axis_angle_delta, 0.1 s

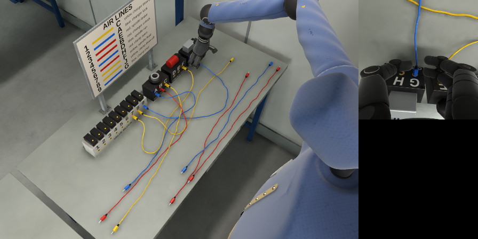R 868 -627 904, 14 1 -99, -13 99 -1, 23, tips 0 -24 159, 15 22 160, -15 22 160. Base. Camera 125 411 2230, 36 -42 -83, -76 -65 0

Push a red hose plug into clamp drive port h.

position: -2.7 -0.5 2.1; rotation: 0.02 0.15 -0.99 5.0; gripper: 2.3; thumb: 0.0 0.0 0.0; index: 0.0 0.0 0.0; middle: 0.0 0.0 0.0
base: 0.0 0.0 0.0
